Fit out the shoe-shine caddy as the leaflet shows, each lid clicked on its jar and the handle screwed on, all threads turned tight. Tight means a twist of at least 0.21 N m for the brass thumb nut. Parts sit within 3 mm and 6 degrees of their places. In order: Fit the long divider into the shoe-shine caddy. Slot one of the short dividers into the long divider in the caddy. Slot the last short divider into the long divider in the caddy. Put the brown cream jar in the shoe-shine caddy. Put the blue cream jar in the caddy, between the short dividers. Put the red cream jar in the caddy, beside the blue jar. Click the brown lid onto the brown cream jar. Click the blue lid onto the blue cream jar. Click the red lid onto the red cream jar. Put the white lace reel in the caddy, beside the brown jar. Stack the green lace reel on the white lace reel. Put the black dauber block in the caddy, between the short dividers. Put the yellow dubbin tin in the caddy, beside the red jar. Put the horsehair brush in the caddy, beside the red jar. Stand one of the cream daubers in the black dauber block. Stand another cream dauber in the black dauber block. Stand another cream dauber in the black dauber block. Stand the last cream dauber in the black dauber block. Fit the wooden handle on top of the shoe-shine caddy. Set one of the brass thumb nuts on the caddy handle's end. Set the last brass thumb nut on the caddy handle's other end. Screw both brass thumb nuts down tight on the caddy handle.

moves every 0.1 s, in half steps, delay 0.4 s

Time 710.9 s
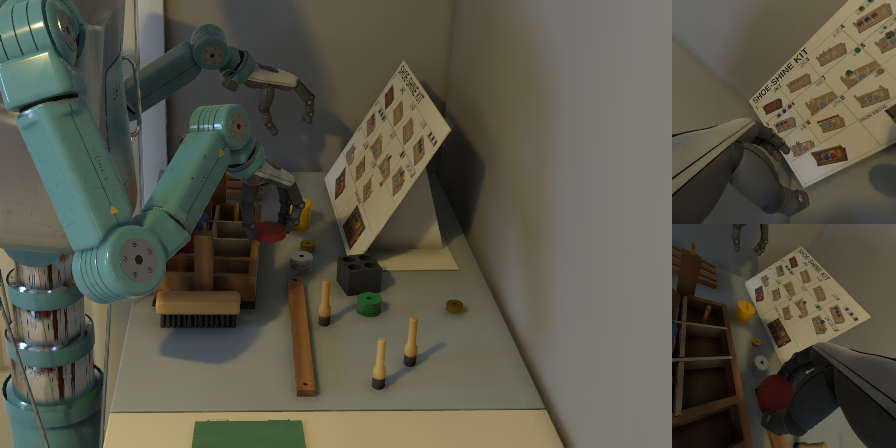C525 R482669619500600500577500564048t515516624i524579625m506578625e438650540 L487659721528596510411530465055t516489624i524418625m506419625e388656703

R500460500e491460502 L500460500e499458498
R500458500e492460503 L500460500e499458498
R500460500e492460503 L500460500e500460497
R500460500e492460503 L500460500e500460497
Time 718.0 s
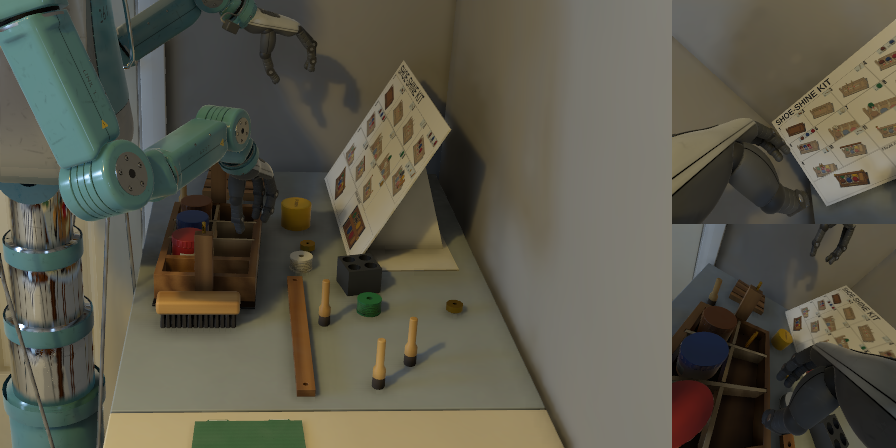C525 R476676638500600500549500587042t515519624i524575625m506576625e433625550 L487634720528596511411530465055t516489624i524418625m506419625e388629702

R522516503
R507506502
hold
hold
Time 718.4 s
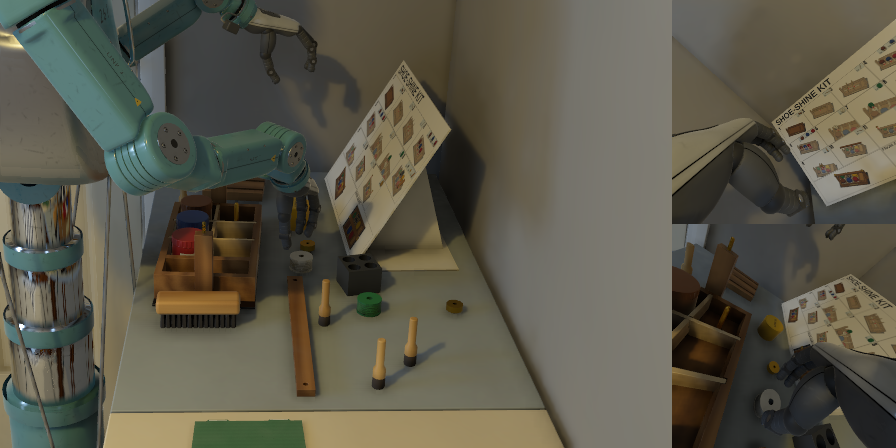C525 R494685641500600500543500590046t515517624i524577625m506578625e445619560 L487634721528596510411530465055t516489624i524418625m506419625e388629702

hold
hold
R499502498
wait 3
R498516501498498501500
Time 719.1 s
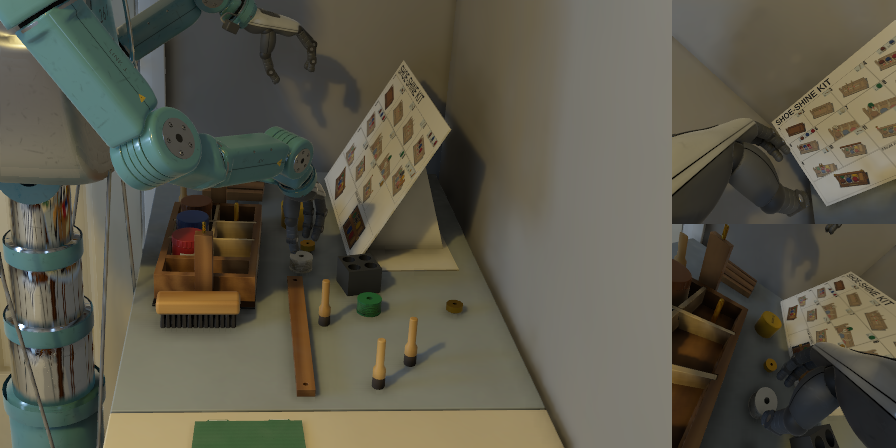C525 R496686641500600500543500590046t515517624i524577625m506578625e447618563 L487634720528596510411530465055t516489624i524418625m506419625e388629702

R498532501
R498536501
R498530501
R500518500
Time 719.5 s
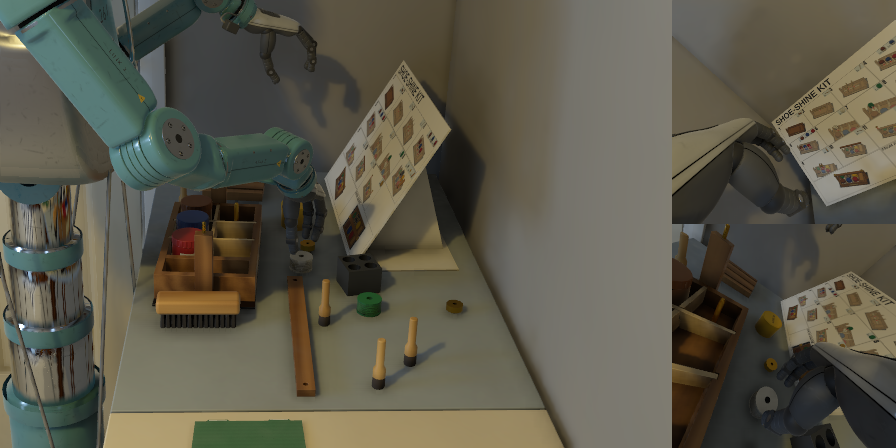C525 R496686641500600500543500590046t515517624i524577625m506578625e447618563 L487634720528596510411530465055t516489624i524418625m506419625e388629702

R500506500
hold
Rt500503500i500498500m500498500
Rt500505500i500495500m500495500
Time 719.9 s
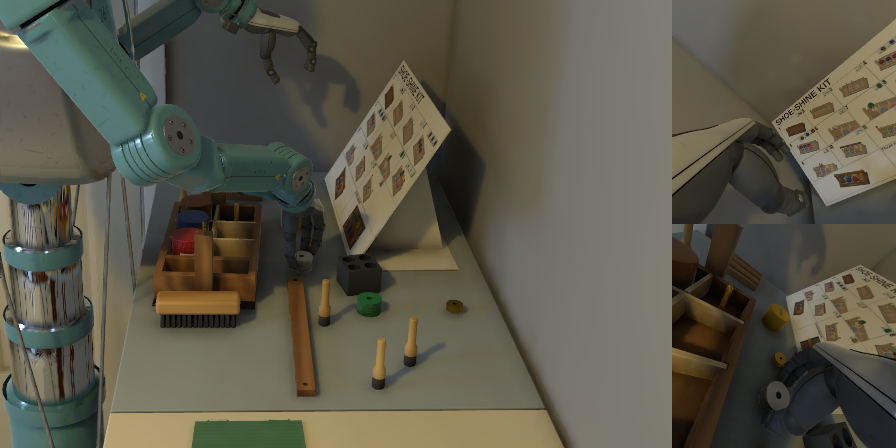C525 R495693641500600500543501590046t515517624i524577625m506578625e446618566 L487634721528596510411530465055t516489624i524418625m506419625e388629702

hold
Rt500504500i500496500m500495500
Rt500504500i500496500m500495500
Rt500504500i500496500m500495500
Rt500499500i500496500m500501500
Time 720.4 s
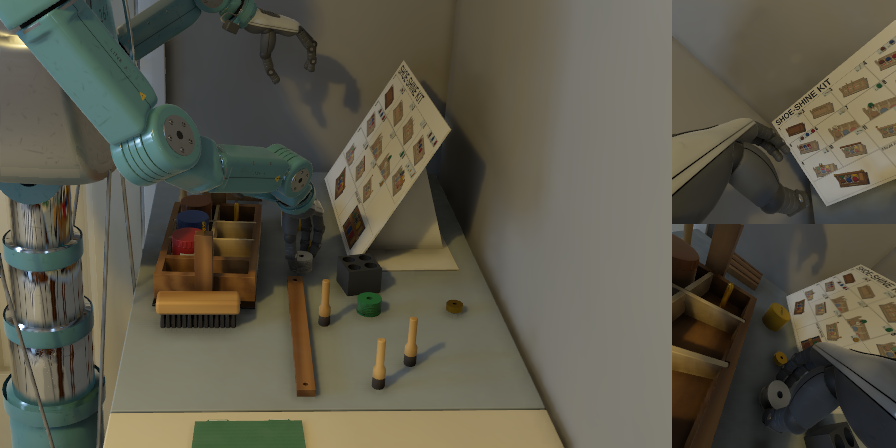C525 R495694641500600500543500590039t515520624i524574625m506574625e446618567 L487634720528596510411530465055t516489624i524418625m506419625e388629702

Rt500505499i500499500m500498499
Rt500512497i499497499m500495498
hold
R500496500t501511498i499496499
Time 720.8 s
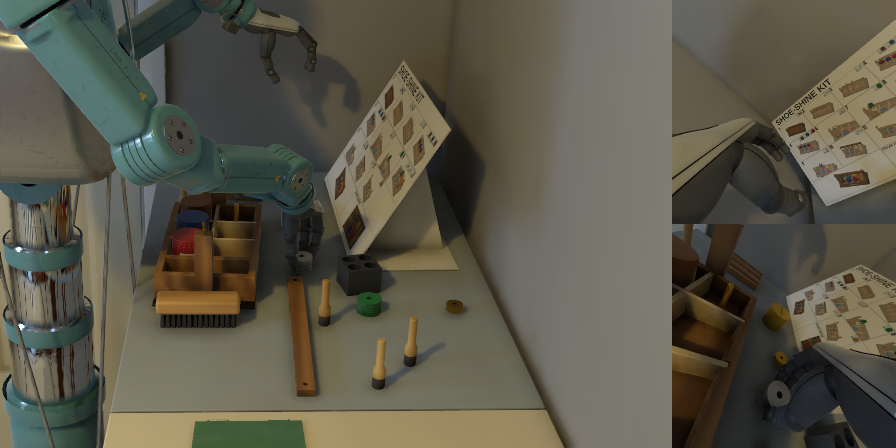C525 R495693641500600500543500590034t516522625i524570625m506570626e446618567 L487634720528596510411530465055t516489624i524418625m506419625e388629702

R495478504500502500500i500494499m500494498
R488458511500504500500
R472444526500510500500
R453438541500514500500
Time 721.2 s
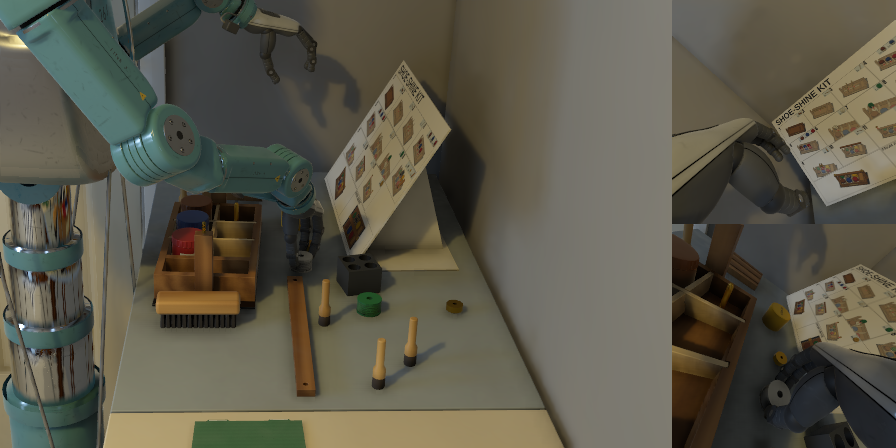C525 R495693641500600500543500590032t515524624i524571625m506571625e446618567 L487634720528596510411530465055t516489624i524418625m506419625e388629702

R443436551500518500500t501512498
R441440555500520500500t501514497i499494498m500493498
R436454559500522500500t501515496i499493498
R432468562500522500500e468510544
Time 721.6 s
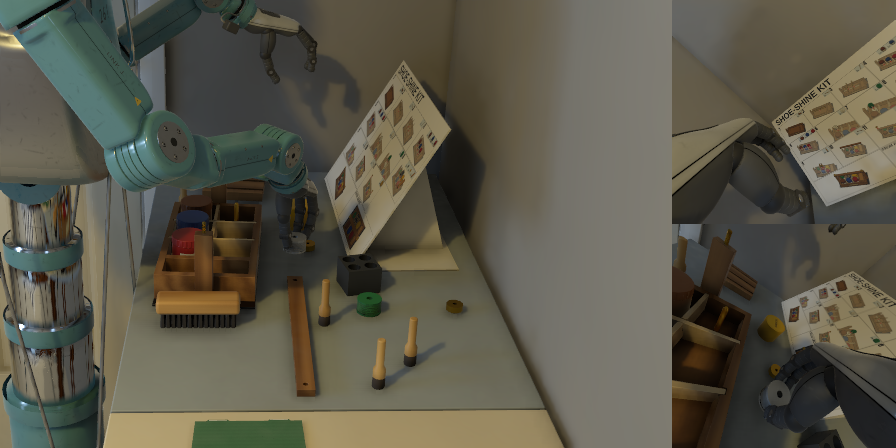C525 R491684645500600500547500588032t515523624i524570625m506570625e444619564 L487634720528596510411530465055t516489624i524418625m506419625e388629702

R430480563500522500500e488498544
R434490558500522500500t501515497m500492498e502490542
R450506543500516500500e505490534
R471518527500508500500e507492522
